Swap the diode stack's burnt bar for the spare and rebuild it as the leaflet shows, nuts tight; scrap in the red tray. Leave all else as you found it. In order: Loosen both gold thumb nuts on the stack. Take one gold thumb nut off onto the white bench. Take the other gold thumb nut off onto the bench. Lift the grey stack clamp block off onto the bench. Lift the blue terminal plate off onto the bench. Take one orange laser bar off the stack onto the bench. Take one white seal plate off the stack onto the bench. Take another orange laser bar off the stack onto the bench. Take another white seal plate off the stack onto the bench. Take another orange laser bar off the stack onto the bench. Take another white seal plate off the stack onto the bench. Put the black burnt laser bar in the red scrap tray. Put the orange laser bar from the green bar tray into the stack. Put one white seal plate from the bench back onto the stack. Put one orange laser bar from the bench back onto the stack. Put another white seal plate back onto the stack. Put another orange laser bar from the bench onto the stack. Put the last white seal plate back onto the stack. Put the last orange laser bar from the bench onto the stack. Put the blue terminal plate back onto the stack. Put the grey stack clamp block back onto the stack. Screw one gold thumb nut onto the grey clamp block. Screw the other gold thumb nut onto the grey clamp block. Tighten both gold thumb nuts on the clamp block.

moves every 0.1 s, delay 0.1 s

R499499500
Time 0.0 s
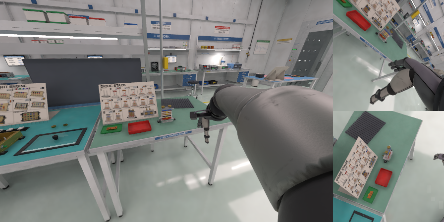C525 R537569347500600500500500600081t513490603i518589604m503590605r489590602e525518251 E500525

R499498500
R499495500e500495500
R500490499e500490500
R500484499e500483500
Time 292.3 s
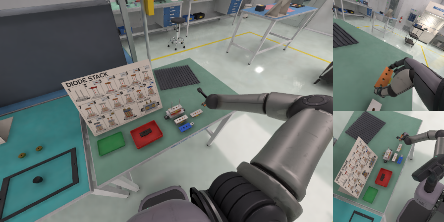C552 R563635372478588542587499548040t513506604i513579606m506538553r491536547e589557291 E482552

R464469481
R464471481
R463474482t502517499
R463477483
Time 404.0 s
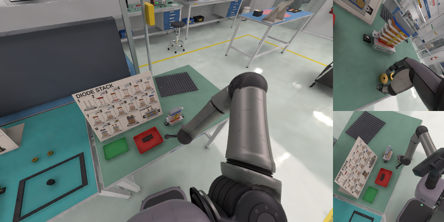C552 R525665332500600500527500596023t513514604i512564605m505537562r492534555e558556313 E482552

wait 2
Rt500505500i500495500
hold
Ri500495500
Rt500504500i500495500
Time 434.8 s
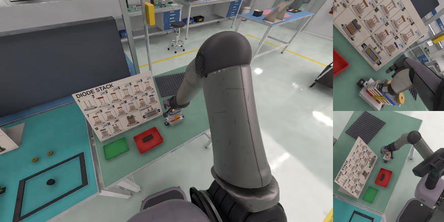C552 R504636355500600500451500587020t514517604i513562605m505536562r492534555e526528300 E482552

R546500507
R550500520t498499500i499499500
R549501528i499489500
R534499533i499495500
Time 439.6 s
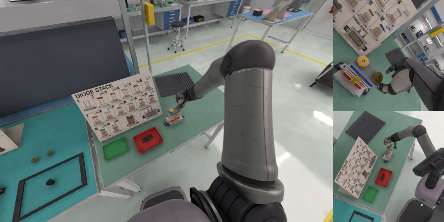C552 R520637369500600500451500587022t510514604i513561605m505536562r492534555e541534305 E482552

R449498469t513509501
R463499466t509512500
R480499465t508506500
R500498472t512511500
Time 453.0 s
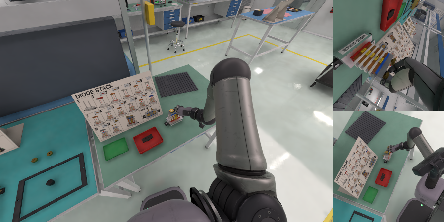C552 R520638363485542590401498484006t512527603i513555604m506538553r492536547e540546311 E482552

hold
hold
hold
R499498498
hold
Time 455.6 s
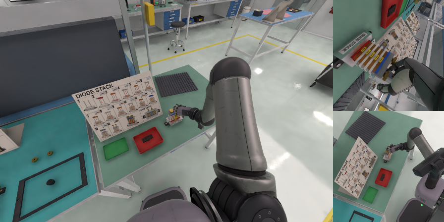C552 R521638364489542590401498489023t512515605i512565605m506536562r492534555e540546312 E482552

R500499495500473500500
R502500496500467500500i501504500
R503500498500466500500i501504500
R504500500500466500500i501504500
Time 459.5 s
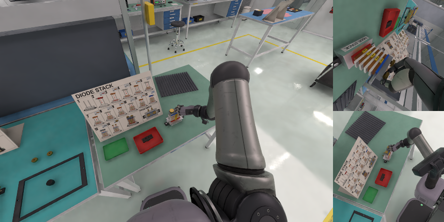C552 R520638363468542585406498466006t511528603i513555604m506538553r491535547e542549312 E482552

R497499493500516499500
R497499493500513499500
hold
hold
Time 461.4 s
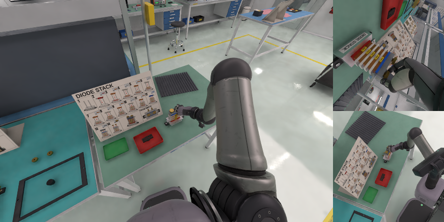C552 R521638365485542589401498484005t512529603i513555604m506538553r491536547e541546312 E482552

Rt505527486i506468484
Rt501505499i501494499
Rt500499500i500501500
Rt500498500i500503500
Rt500498499i500504500
Rt500493500i500506500m500500501r500500501
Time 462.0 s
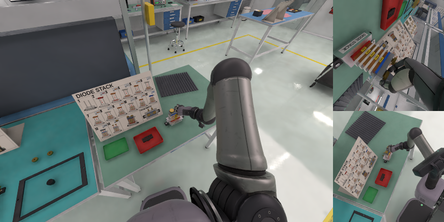C552 R521638365485542589401498484010t512526603i513558605m506538553r491536547e541546312 E482552

Rt500488500i499508500m500499505r500499504
Rt501491501i500505500
Rt500495501i500501501m499500505r501499505
Rt500499501m499500505r501499505
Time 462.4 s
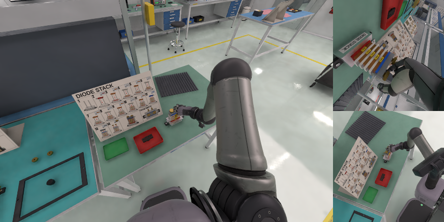C552 R521638365485542589401498484022t513516604i512564605m506537557r491535551e541546312 E482552

hold
Ri500499500m500499503
R500499498500496500500
R500499495500487500500
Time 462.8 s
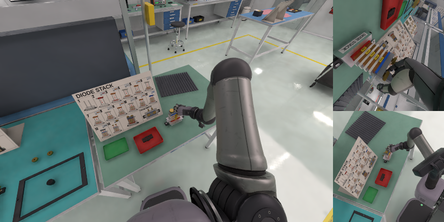C552 R521638365484542589401498484022t512515605i513564606m505537562r492534555e541546312 E482552

R501499494500477500500
R503499495500471500500
R503500498500469500500
R504500500500469500500
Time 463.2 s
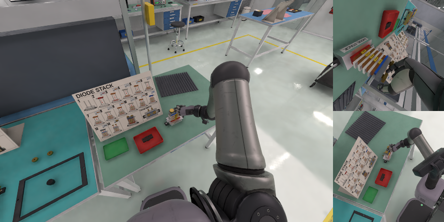C552 R520638363461542582409498458022t512515605i513563606m505536562r492534555e542549313 E482552

R503500501500473500500
R502500500499482500500
hold
hold
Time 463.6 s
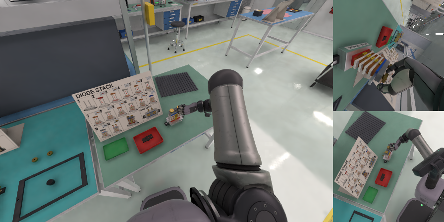C552 R521638363439542567425497433022t512515605i513563606m505536562r492534555e542556315 E482552

hold
hold
Rt500505500i500494500
hold
Rt500505500i500494500
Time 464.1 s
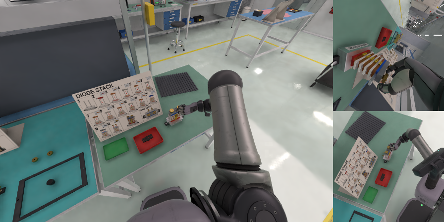C552 R521638363438542566426497433019t512517605i513561606m505536562r492534555e542557315 E482552

Rt500505500i500494500
Rt500505500i500494500
Rt500505500i500494500
Rt501515496i502484495
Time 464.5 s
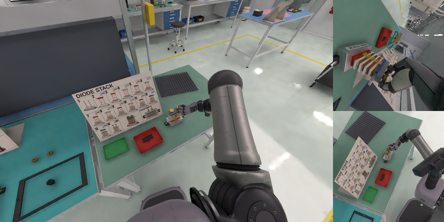C552 R521638363438542566426497433012t513522605i513556606m505536562r492534555e542557315 E482552

Rt504533484i507467482m500500498r500500498
Rt507546469i511456465m500500497
Rt507546468i511456465r500500497
Rt508546468i512455464m500500497
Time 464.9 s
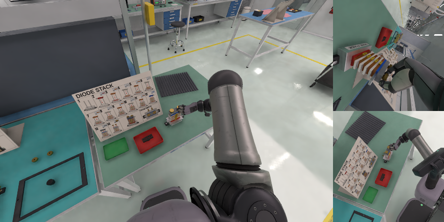C552 R521638363439542567426497433008t513525604i513554605m505536560r492534553e542557315 E482552

Rt507544469m500500497r500500498
Rt507542471i512452463r500500498
Rm500500497r500500498
hold
Rm500500498r500500498
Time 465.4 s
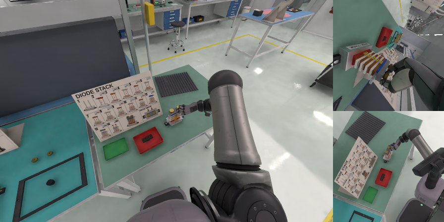C552 R521638363439542567426497433007t513527603i512556605m505536556r492534550e542556315 E482552

R498498497500502500500
R497498496500507500500m500501498r500501498
R497498495500511500500
R496498495500514500500
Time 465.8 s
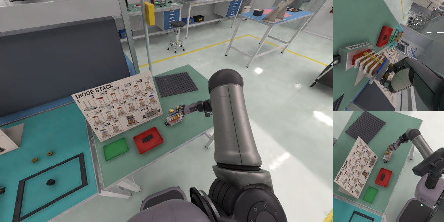C552 R521638363442542570422497437007t513527603i513556605m505537554r492534548e542556315 E482552

R496499495500515500500
R496499495500515500500i512453465r499501499
R496498496500516500500
R496498496500516499500
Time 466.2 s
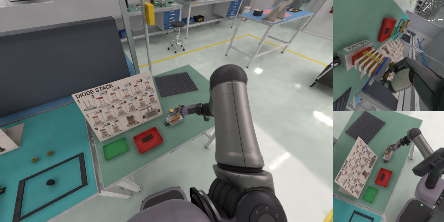C552 R521638363455542579412497452007t512526603i513555604m505537553r492535547e542552314 E482552

R496498496500516499500
R496498496501516500500
R495498496501516500500
R495498496500516500500
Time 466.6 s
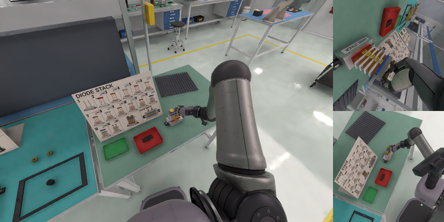C552 R521638363472542586405498470007t512526603i513555604m505537553r491536547e542548312 E482552

R496498496500514500500
Rt508544469i511454466r500501500
R498498497
hold
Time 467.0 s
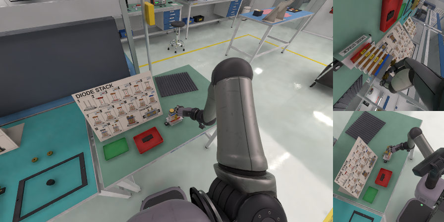C552 R520638363484543589401498483008t511525604i513554604m505537553r491536547e542546312 E482552

hold
Rt506531485i506468485
Rt501506499i501494499
Rt500499500i500501500
Rt500499499i500504500
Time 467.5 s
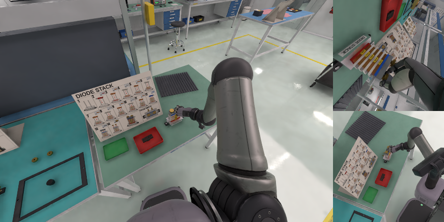C552 R520638363484543589401497483010t511523604i513553604m505537553r491537547e542546312 E482552

Rt500499499i500505500
Rt500494499i499507500m500500501r500499501
Rt501491500i499508501m500499505r500498504
Rt501494500i499509501m500498506r501498505
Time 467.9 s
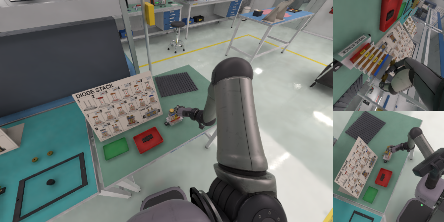C552 R520638363485542589401498484015t511520604i513558604m505537553r491536547e542546312 E482552

Rt502498501i500510501m500499506r501498506
Ri500510501m500500505r500499505
Ri500510501
Rt500501500i500510500m500501502
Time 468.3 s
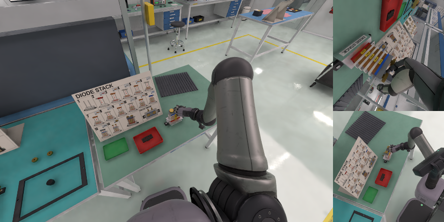C552 R520638363485542589401498484022t512515604i513563605m505536560r492534553e541546312 E482552

R496496498t500501500
R495487498i500508499
R491480495500497500500i500508499
R482482490500492500500i500507499
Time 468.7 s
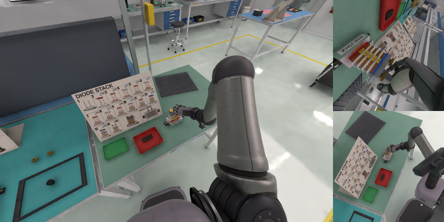C552 R520635363484542589401498484025t512516605i513570605m505537562r491534555e541545311 E482552

R477489486500488500500i500495500
R474495484500486500500i500490501
R477498486500487500500i500490501
R485499491i500494500
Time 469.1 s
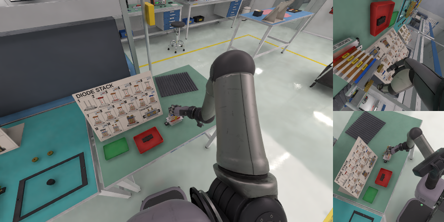C552 R512632358472542586404498470023t512516605i513567606m505537562r491534555e538540309 E482552

hold
hold
hold
hold
hold
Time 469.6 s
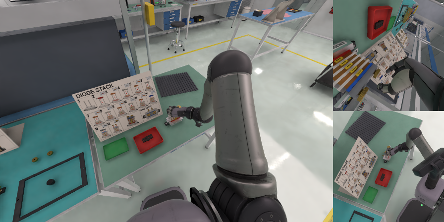C552 R510632357468542585406498466021t512516605i513563605m505537562r491534555e537540309 E482552

hold
R499505499
R500511499
R500515499
R500514499
R499510499
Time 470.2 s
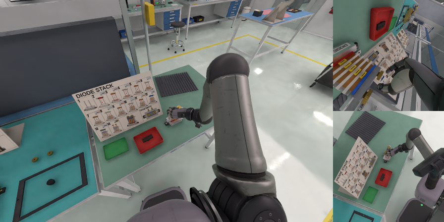C552 R510635357468542585406498466021t512516605i513563605m505537562r491534555e537543311 E482552

hold
hold
hold
Rt500504500i500496500
Ri500495500
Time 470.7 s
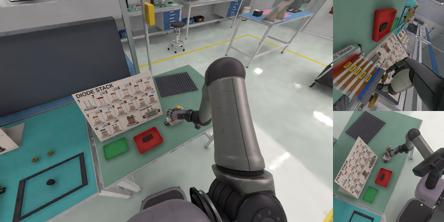C552 R510638357468542585406498466021t512516605i513563605m505537562r491534555e537546312 E482552

Rt500504500i500495500
Rt500505500i500495500
Ri500495500
Rt500505500i500495500
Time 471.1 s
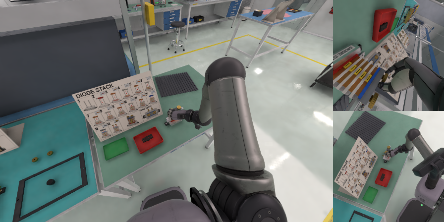C552 R510638357468542585406498466014t513520605i513557605m505537562r491534555e537546312 E482552

Rt500501500i500498500
Rt502520493i503480492m500500499r500500499
Rt505538481i507464479m500500497r500500498
Rt508547468i511456466
Rm500500497r500500498
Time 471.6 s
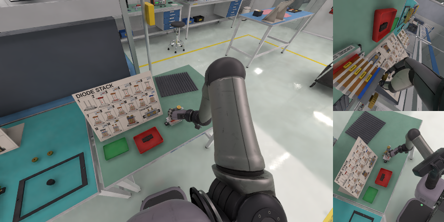C552 R510638357468542585406498466009t513524604i513554605m505537560r491534554e537546312 E482552

Rt507546468i511456466m500500497r500500498
Rt507544469i511454465r500500498
Rt507542471m500500497r500500498
hold
Rm500500498r500501498
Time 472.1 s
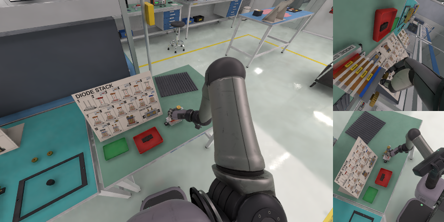C552 R510638357468542585406498466007t513527603i513557605m505537556r491534551e537546312 E482552

R497498498500500500500m500500498r500501498
R497499498500505500500
R496499497500510500500m500501498r500501498
R495499497500514500500
R495498497501515500500
